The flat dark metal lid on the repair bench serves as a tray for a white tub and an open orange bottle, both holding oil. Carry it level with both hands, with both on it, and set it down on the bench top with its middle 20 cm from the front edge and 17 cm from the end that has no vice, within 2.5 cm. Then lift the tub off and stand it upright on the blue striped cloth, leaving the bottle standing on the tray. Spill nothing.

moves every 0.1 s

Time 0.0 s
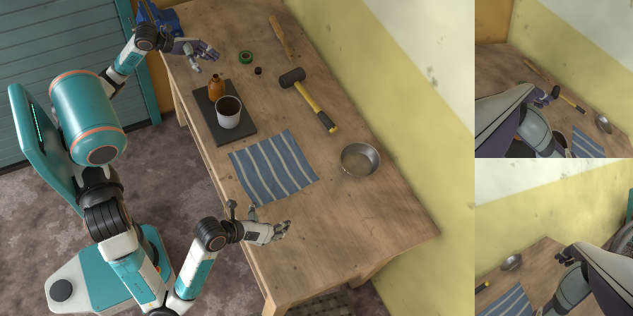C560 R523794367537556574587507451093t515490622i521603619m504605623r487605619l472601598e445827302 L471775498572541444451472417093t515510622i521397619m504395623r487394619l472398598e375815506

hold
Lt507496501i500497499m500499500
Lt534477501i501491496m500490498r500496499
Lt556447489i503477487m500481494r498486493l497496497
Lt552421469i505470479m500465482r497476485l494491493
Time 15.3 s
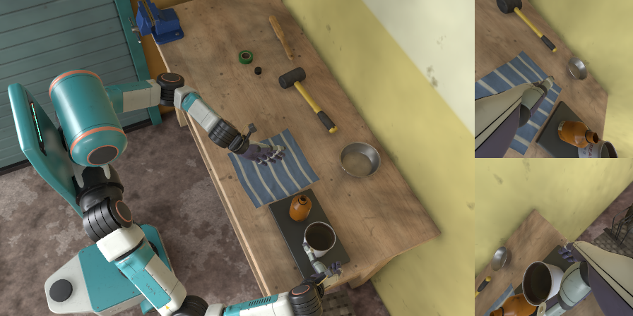C560 R560809343494537593577560481093t515479616i521616611m504617615r488617612l471614589e466803294 L528804412562536430458439432027t556396574i527360593m504349596r482358592l460379581e436795486

R497503507494500486500i500497502m500497502r500498502l500497503 L475492544513504494500e470492538
R498503507493500485500t500500499 L475492544512504494500e467490537
R498503507493499485500t500502500 L474492544512504494500r500500501e465489536
R498503507494499486500t500501500r500499500 L474492544512504494500e462488534
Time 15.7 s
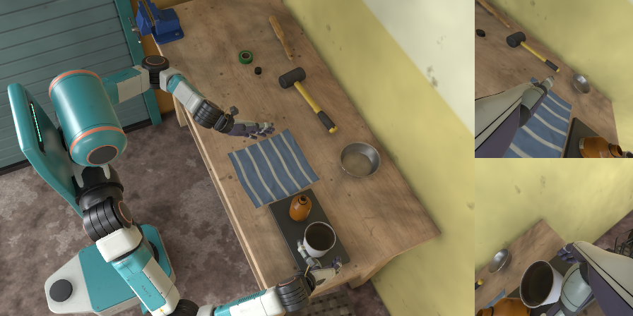C560 R560811345502547588589539476093t515479616i521613613m504615617r488615614l471611592e460807292 L517801432561543434449457425027t556396574i527360593m504349596r482359592l460379581e421791503

R499503507494500486500t500505502i500497502m500498501 L475493544512504495500r500499500e460487531
R499503507493500485500t500501500i500499500m500500501 L475492544512504495500e457486528
R499504507493499485500t500503501i500499500m500499500 L475492544512504494500e454486526
R499504507494499485500t500499500i500501500m500501500 L475492544512504494500e451486523
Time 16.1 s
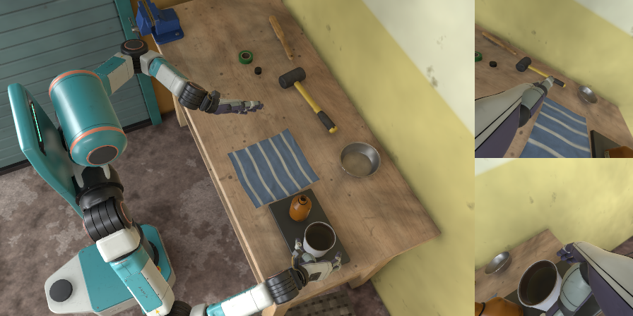C560 R560812348513554583595516474093t515482617i521612614m504614618r488615614l471610592e455812292 L506798452562550439442476422027t556396574i527360593m504349596r482358592l460379581e402785515

R499504507494500486500i500501500 L475492544512503494500r500500499e451482519
R500505508494500487500 L475492543512503494500e449481516
R503510514496500491500 L475493542512504495500
R504514519498500495500 L478493539511503495500
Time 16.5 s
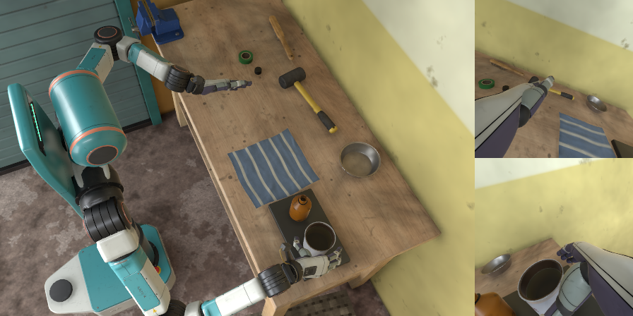C560 R560816353523557579597496474093t515481617i521613614m504615618r488615614l471610592e452817295 L495795471563555446437496423027t556396574i527360593m504349596r482358592l460379581e380778522

R504512516 L484495529508502496500
R503507510 L489497517505502498500
R501504505 L495498508
R500501501
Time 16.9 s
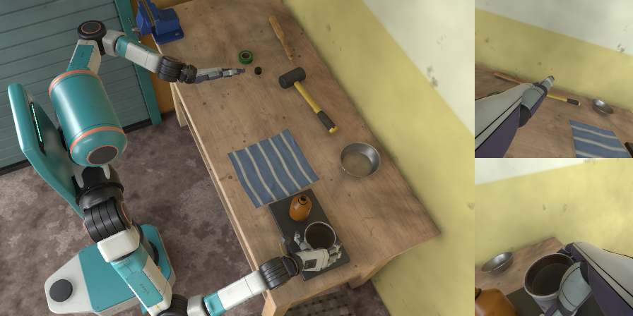C560 R562820358524557578597494474093t515481617i521613614m504615618r488615614l471610592e453820298 L489794480564557449434505425027t556396574i527360593m504349596r482358592l460379581e369774523

hold
hold
hold
Ri500499501m500499501
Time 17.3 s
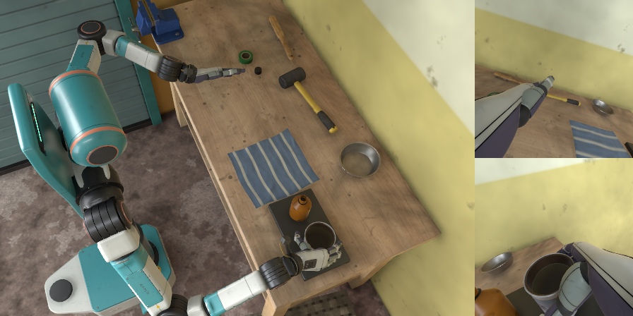C560 R562820358524557578597494474093t515481617i521613614m504615618r488615614l471610592e453820298 L490794480564557449435505425027t556396574i527360593m504349596r482358592l460379581e369774523

Rt500504502i500495503m500495503r500496502l500497503
Rt500506503i500494504m500494504r500495503l500495503
Ri500493503m500494503l500495503
Ri500498501m500494503r500496502l500496503
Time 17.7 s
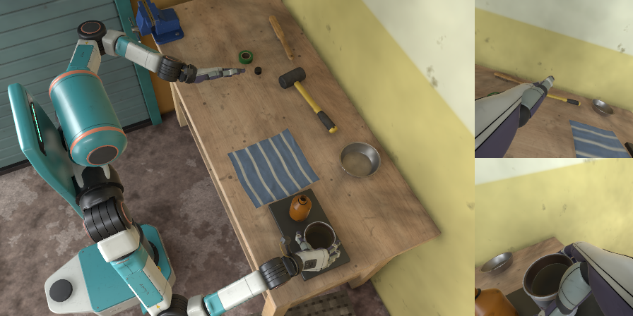C560 R562820358524557578596494474093t515485620i521608617m504609621r488610617l471606595e453820298 L490794480564557449435505424027t556396574i527360593m504349596r482358592l460379581e370774523

Rm500493502r500496503l500496503
Rm500494501r500496502l501496503
Rt500501501m500495500r500496502l501496503
Rt500504502m500496500r500493501
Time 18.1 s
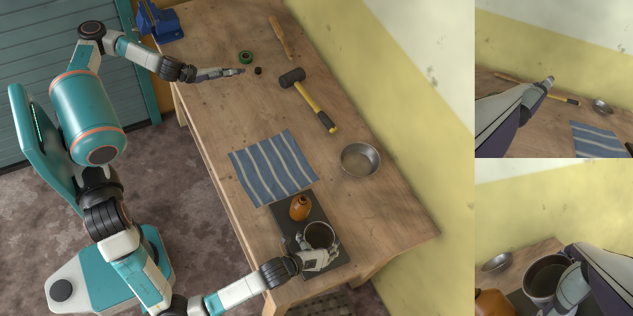C560 R562820358524557578597495474093t515487621i521607617m504601623r488606619l472601598e453820298 L490794480564557449435505425027t556396574i527360593m504349596r482358592l460379581e370774523

Rt500505502m500496500r500496500l500497502
Rt500505501m500495500r500496500l500497502
Rt500504500r500496500l500497502
Rt500503500m500496500r500495500l500496502
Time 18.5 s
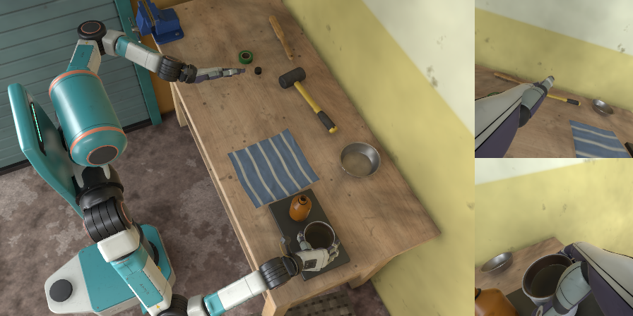C560 R562820358524557578597495474093t515493622i521607617m504596623r488600620l472598601e453820298 L490794480564557449435505425027t556396574i527360593m504349596r482358592l460379581e370774523

Rt500504500m500495500l500496502
Rt500504500r499496500l500496502
Rt500501500i500498501m499500500r499499500l501500500
Rt500508501i500494502m500498500l500501499
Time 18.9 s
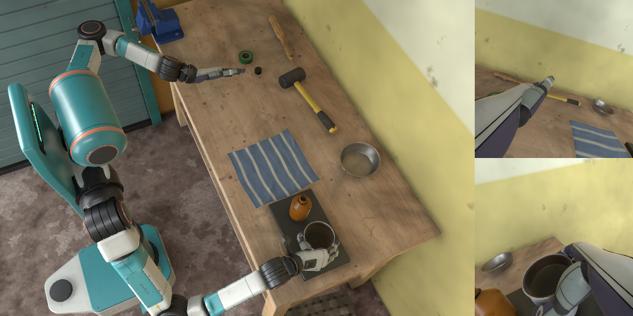C560 R562820358524557578597495474091t515495622i521607617m504595623r487595620l472593603e453820298 L490794480564557449435505425027t556396574i527360593m504349596r482358592l460379581e370774523

Rt500516502i500491503m500496500r500501500
Rt500520502i500491503m500494500
Ri500493502
Rt500519501i500492503m500493500r500499500
